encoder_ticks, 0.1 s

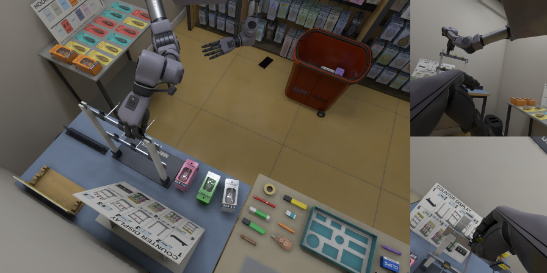R joints 61 -14 61 -36 -84 32, 735 -207 376, 13 -9 -99, 85 -50 16, 7, tips 15 35 124, 21 58 125, 5 57 125, -12 43 56, -28 40 50. L joints -60 14 138 100 -60 -55, 81 39 142, -17 -87 -46, -76 41 -50, 96, tips 15 12 123, 26 -105 124, 5 -106 125, -16 -106 122, -40 -102 103. Torso joints 517. Base. Camera 1135 -5 1072, -48 1 -88, 3 100 -1
2748,1885,2737,1643,1089,2407,7,15,35,124,21,58,125,5,57,125,-12,43,56,-28,40,50,1366,2208,3618,3187,1364,1422,96,15,12,123,26,-105,124,5,-106,125,-16,-106,122,-40,-102,103,517,0,0,2048

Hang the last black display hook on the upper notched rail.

2746,1887,2727,1645,1097,2412,0,17,53,117,20,47,121,5,49,121,-12,43,56,-27,40,51,1366,2209,3618,3188,1365,1421,96,15,12,123,26,-105,124,5,-106,125,-16,-106,122,-40,-102,103,517,0,0,2048
